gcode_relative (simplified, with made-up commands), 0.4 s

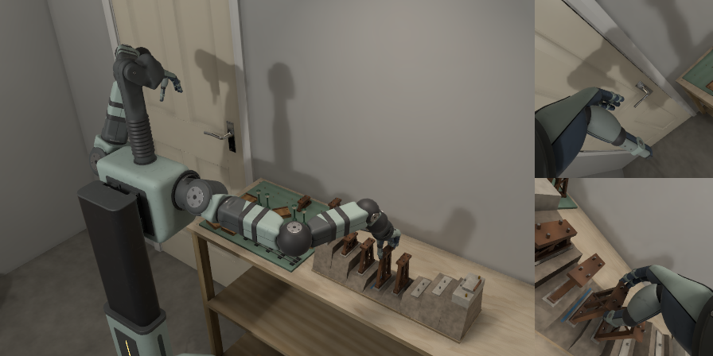R 419 -618 1000, 0 0 -100, 100 -9 0, 52, tips 12 8 104, 20 72 106, 5 72 106, -8 36 47. L 482 326 1309, 0 0 -100, -100 0 0, 81, tips 13 10 103, 18 -89 104, 3 -89 105, -11 -90 102. Base. Camera -822 -1152 2092, 67 53 -52, 59 -80 -6

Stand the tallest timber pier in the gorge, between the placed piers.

T1 G91 G1 X-0.1 Y-0.2 Z-0.7 A0.0 B0.0 C0.0 S56.8
T1 M100 (thumb) -0.9 -15.1 1.0
T1 M100 (index) -0.2 9.1 0.3
T1 M100 (middle) -0.3 10.1 0.8
